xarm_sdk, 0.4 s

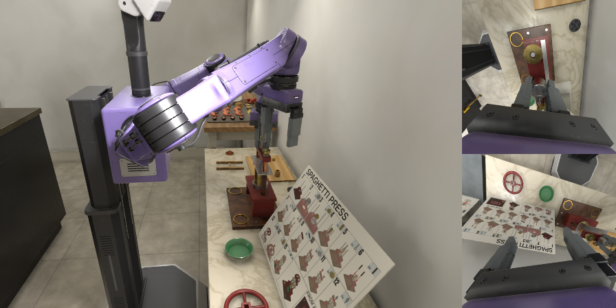R 439 -311 411, 0 0 -100, -41 91 0, 94. L 465 -42 275, 0 0 -100, 93 -36 0, 29. Base. Camera 229 -991 673, 12 90 -41, 99 -12 1
right.set_servo_cartesian([438.8, -311.3, 411.3, -179.9, -0.1, -156.1])
right.set_gripper_position(850)
left.set_servo_cartesian([465.1, -41.8, 275.2, -180.0, -0.2, 69.1])
left.set_gripper_position(262)
base.move(0.0, 0.0, 0.0)

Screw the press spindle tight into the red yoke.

right.set_servo_cartesian([438.3, -311.8, 411.3, -179.9, -0.1, -156.1])
left.set_servo_cartesian([464.7, -43.7, 273.8, -179.9, -0.2, 8.7])
left.set_gripper_position(0)
